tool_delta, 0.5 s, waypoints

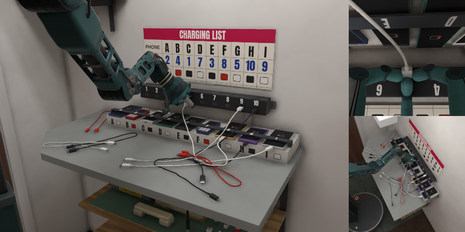R 43 359 1215, 43 63 65, -54 -40 74, 7, tips 0 -16 137, 16 9 136, -1 1 132. Base. Camera 491, -1 33 95, 100 3 0

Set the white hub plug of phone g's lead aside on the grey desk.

R496503504499499500493t500505497i493496495m500500500 B500500500
